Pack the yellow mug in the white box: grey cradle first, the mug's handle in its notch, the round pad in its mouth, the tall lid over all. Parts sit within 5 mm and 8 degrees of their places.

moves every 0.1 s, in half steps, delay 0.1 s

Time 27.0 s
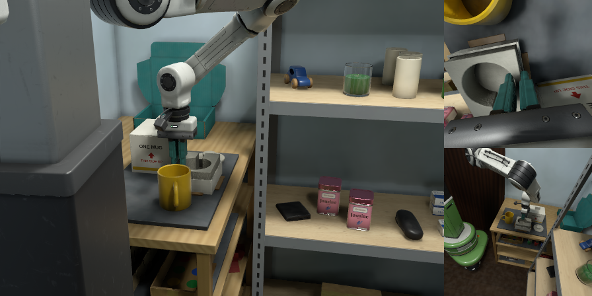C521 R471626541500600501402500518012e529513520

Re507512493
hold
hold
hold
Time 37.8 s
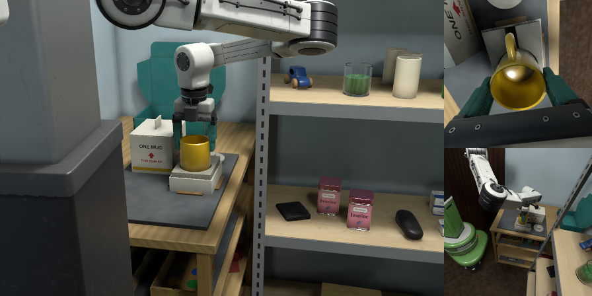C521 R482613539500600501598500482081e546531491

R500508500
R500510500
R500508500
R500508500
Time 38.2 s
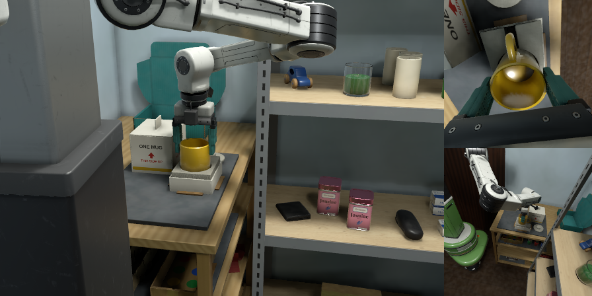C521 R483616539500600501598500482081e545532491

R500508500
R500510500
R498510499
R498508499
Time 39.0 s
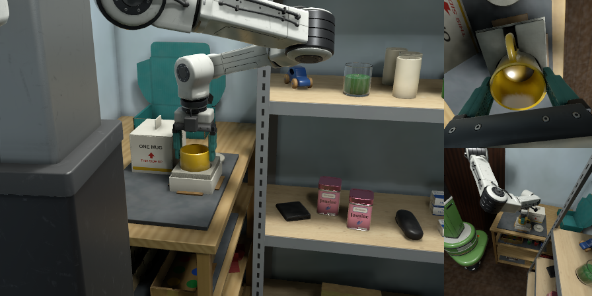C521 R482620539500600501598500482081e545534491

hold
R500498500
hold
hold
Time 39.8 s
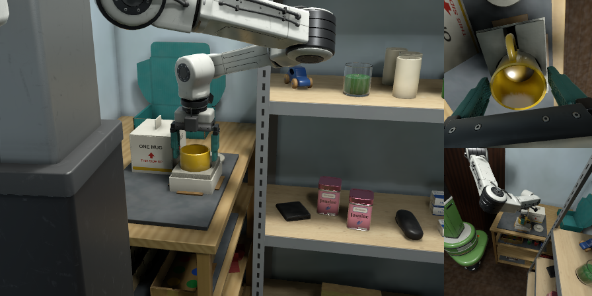C521 R482618539500600502598501482094e545533491

R503444517
R506442538
R513462567498498499500
R519486590
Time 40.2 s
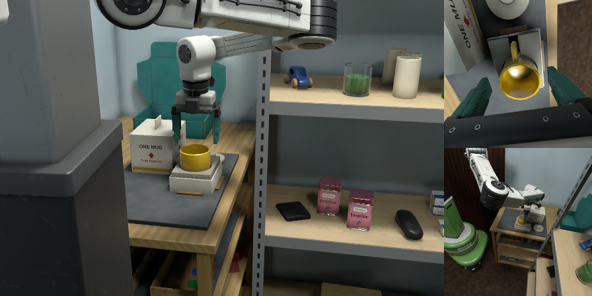C521 R484607547500600502599500483086e545526495

R521500601
R520502603500498500500
R518506599
R516514591
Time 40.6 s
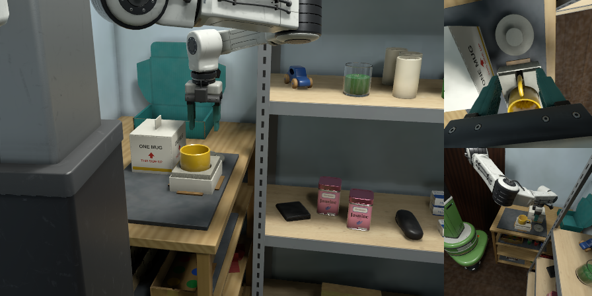C521 R488607567500600501599500484056e540526504

R513534559500500500500
R507556526
R501566506
R500564500
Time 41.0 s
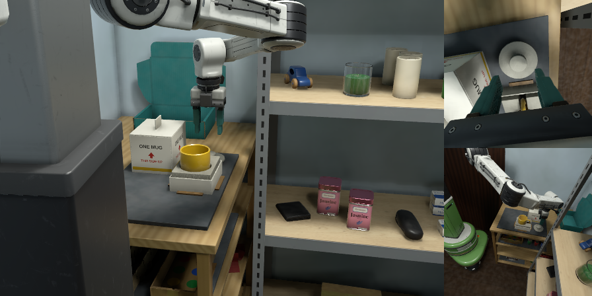C521 R490616577500600500599500484056e534531512

R500556500
R500546500e489534498
R500526500
hold
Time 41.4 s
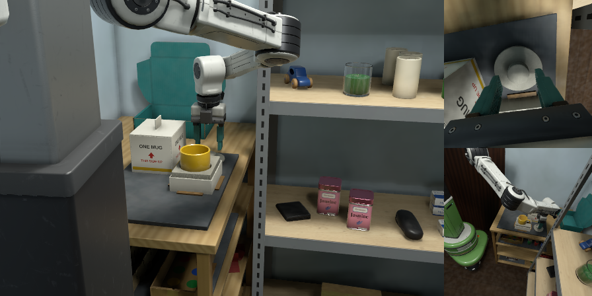C521 R490628577500600500599500484056e531539512

hold
hold
R500500500498500499500
R500502500
R500506500500500500500
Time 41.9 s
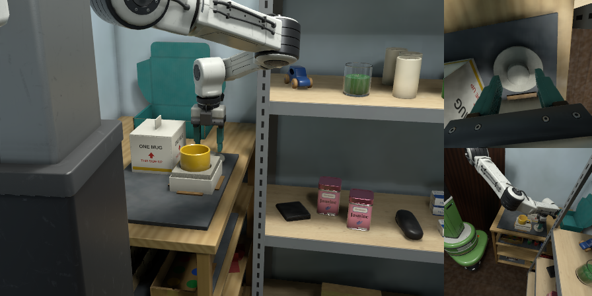C521 R490628577500600500599500484056e531540512

R500510500
R500510500
R500510500
R500510500
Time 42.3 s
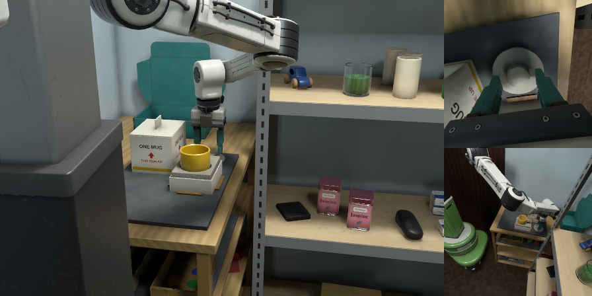C521 R490630578500600500599500484056e530541512

R500512500
R500512500
R501510498
R500506500
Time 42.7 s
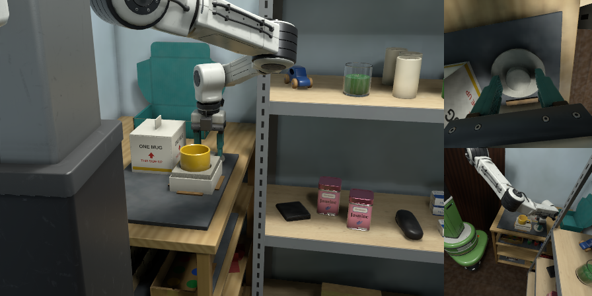C521 R490632578500600500599500484056e529542512

R500504500
hold
hold
R498498499500500500496
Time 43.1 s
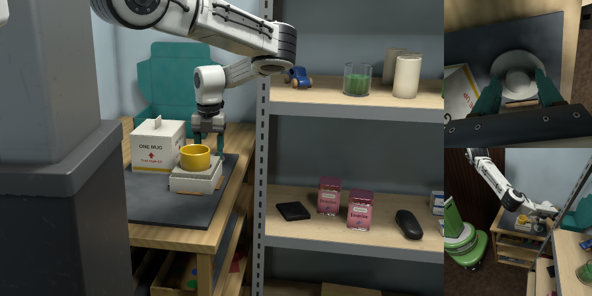C521 R490634578500600500599500484056e529543512

hold
hold
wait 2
R500500500500500500496
hold
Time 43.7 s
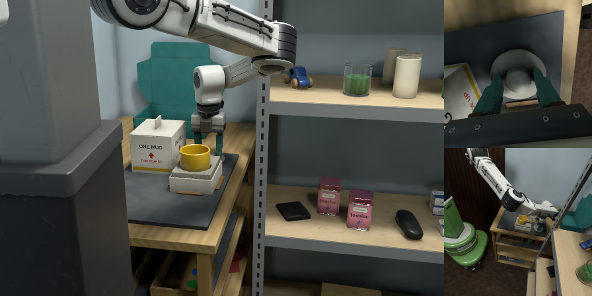C521 R490633578500600500599500484052e529543512

R500500500500500500496
hold
R500498500500500500496
hold
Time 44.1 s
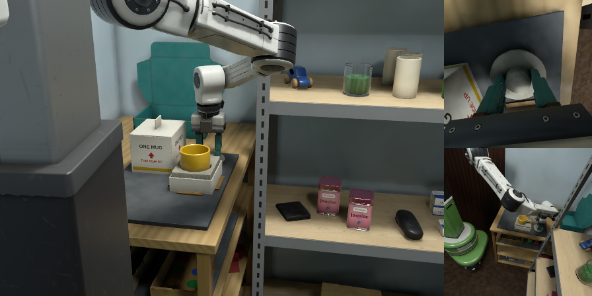C521 R490634578500600500599500484040e529543512

R500498500500500500496
hold
R501500498500500500496
hold
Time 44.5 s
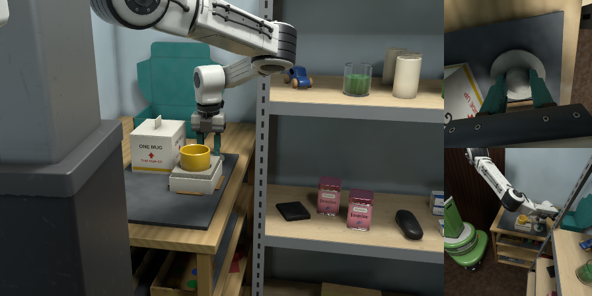C521 R490633578500600500599500484038e529543512

R500500500500500500496
hold
R500486500
R500466500
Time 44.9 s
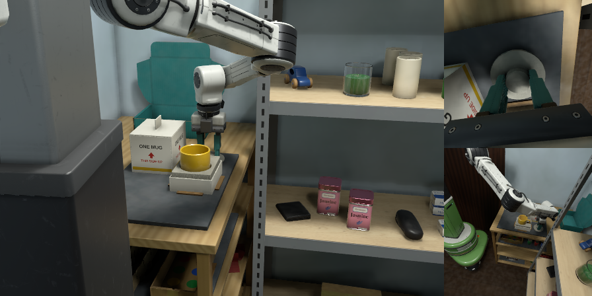C521 R490633578500600500599500484037e529543512

R500446500
R500432500
R499424494
R498422489
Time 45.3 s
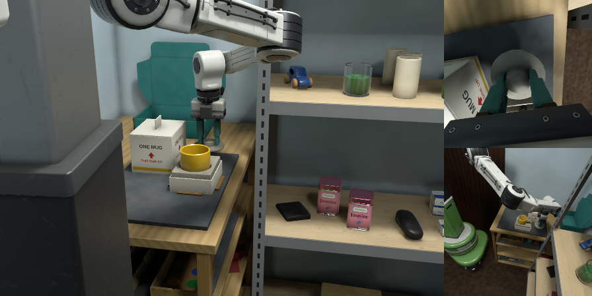C521 R490621578500600500599500484037e532537512

R495426475
R492430458
R488444436
R483462418
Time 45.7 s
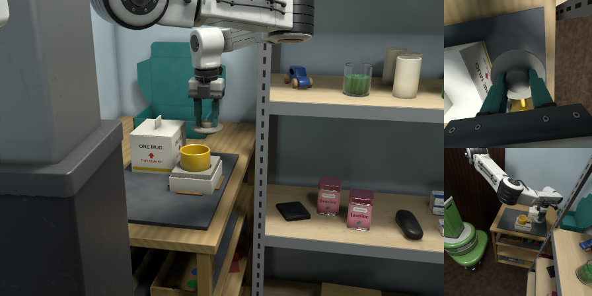C521 R489605571500600500599500484037e537527508

R482478408
R481488403e529494450
R481498407e524502454
R482508416e518510459
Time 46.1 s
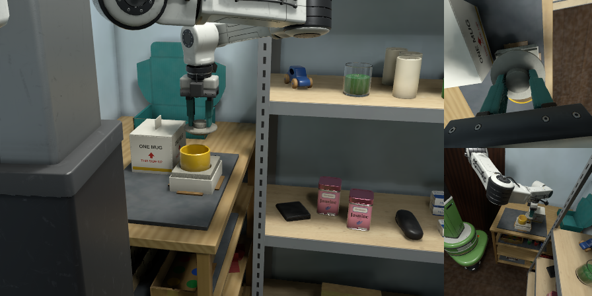C521 R485601551500600501599500484037e544523498

R486518435e513510470
R492528458e505518482
R496524481e501516491
R500512493e498506499
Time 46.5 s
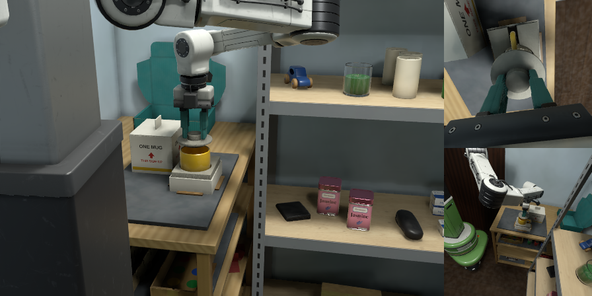C521 R482606539500600500599500484037e547525492

hold
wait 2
R499502502
R501508503
R502510501
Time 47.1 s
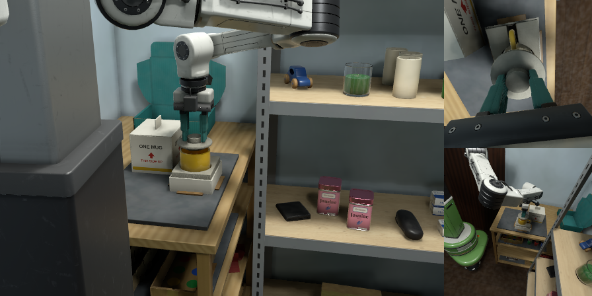C521 R482607539500600500599500484037e546526491

R500510500
R500510500
R500512500
R500512500
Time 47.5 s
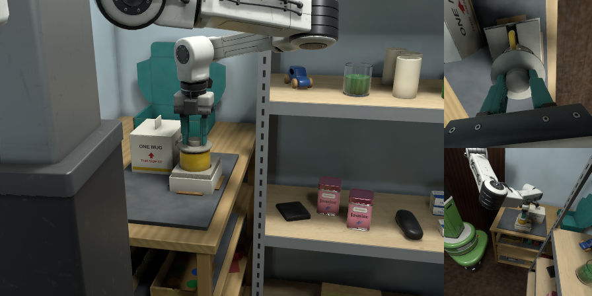C521 R482609539500600500599500484037e546528491

hold
R500502500
hold
hold
R500502500500500500518
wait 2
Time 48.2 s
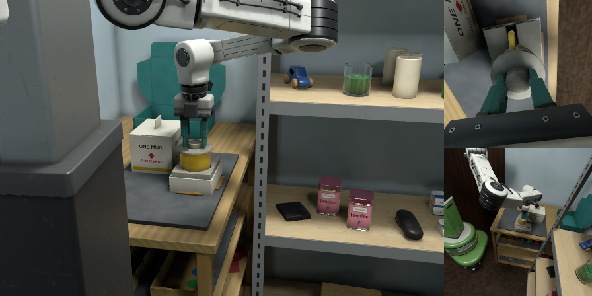C521 R482611539500600500599500484037e546528492

hold
hold
hold
R498494499
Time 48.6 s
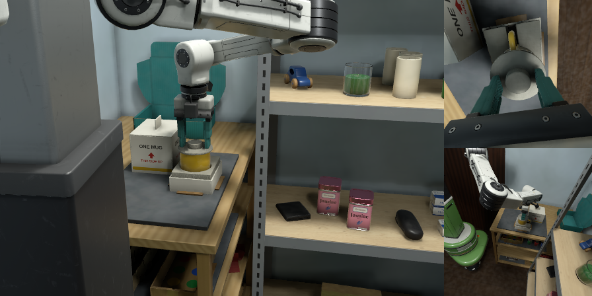C521 R482611539500600500599500484055e546529492

R495474504
R488456514500500500496
R472450534
R455452556
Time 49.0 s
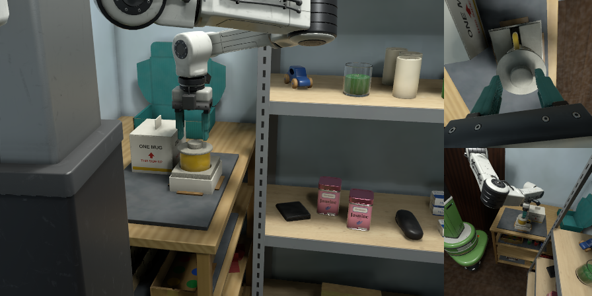C521 R481605541500600500599500484055e546526493

R442462572
R435474579500502500500
R434478581502502501496
R434480581
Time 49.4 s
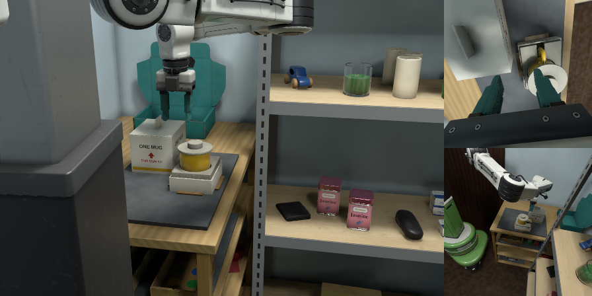C521 R466597559500600500599500483047e534523514

R436486577501502498496
R443498570
R460516548502500501496
R482530524
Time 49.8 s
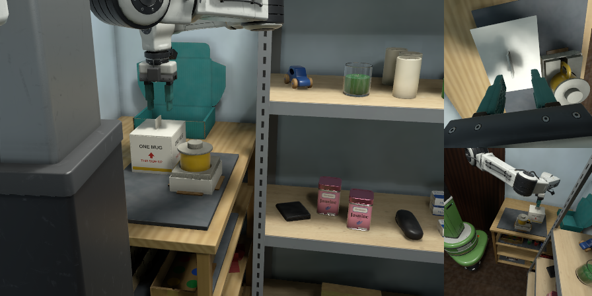C521 R455595572500600500598499482040e523523525

R494522508500500500496
hold
R501500498500500500496
hold
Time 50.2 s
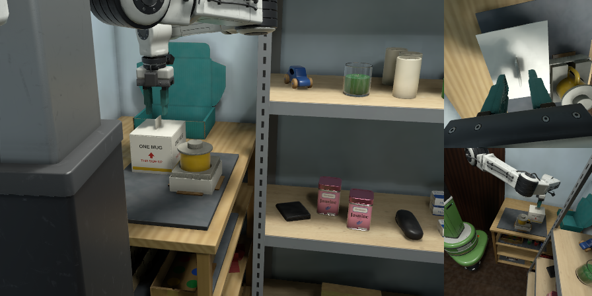C521 R454599574500600499598500482031e520525528

R500500500502500501496
hold
R500500500500500500496
R500504500
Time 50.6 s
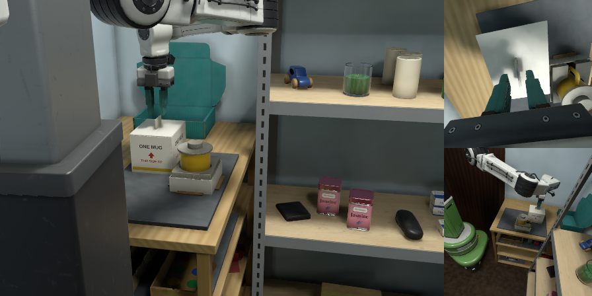C521 R454599574500600500598500482024e520525527

R500508500
R500510500
R500510500
R500510500
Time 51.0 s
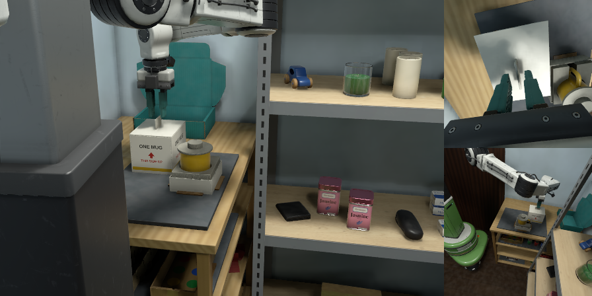C521 R454601574500600500598500482023e520526527

R500510500
R500512500
R501512498
R499510497
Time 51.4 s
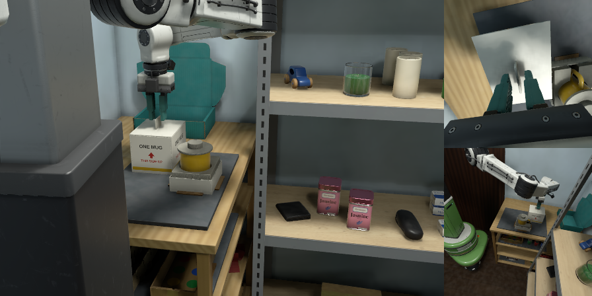C521 R454604575500600500598500482023e519528527

R500510500
R500512500
R500510500
R500508500
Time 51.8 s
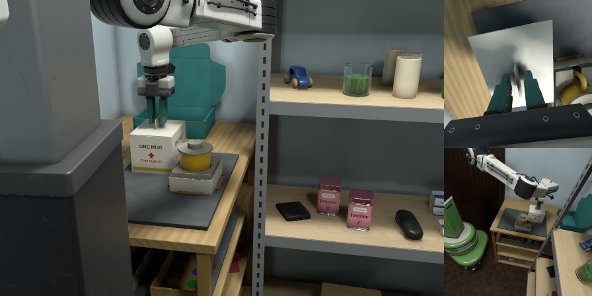C521 R454607574500600500598500482023e519529527

hold
hold
hold
R500500500500500500492
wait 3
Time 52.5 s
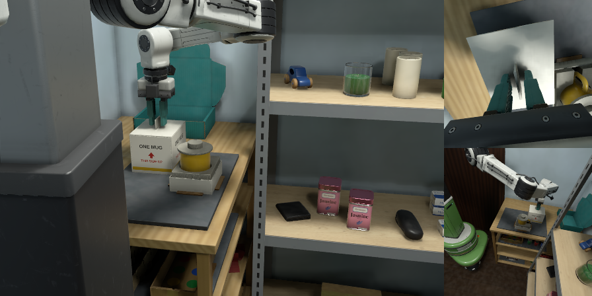C521 R454607574500600500598500483023e519530527

hold
R500498500500500500493
hold
R500498500500500500497
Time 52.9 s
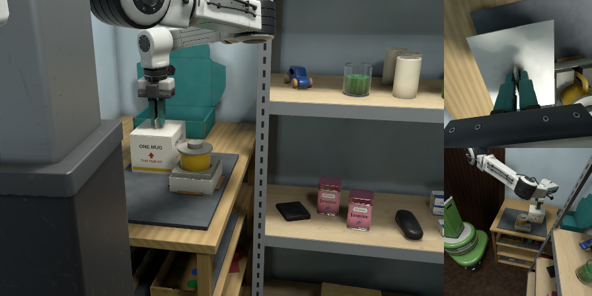C521 R454607574500600500598500483007e519530527

hold
R500500500500500500497
R500490500
R501468498
